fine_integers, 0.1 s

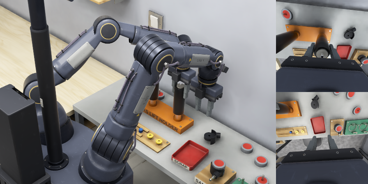R 445 -280 253, 0 0 -100, 0 -100 0, 39. L 561 -79 172, 0 0 -100, -1 -100 0, 50. Base. Camera -648 -991 1240, 59 56 -58, 70 -72 1
44479,-27957,25312,-31404,31,21,3889,56098,-7906,17190,31386,-116,-10,4970,0,0,0

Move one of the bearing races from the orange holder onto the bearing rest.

44479,-27928,25321,-31419,31,22,3890,56148,-7935,18300,31382,-106,-3,3979,-7,-4,1
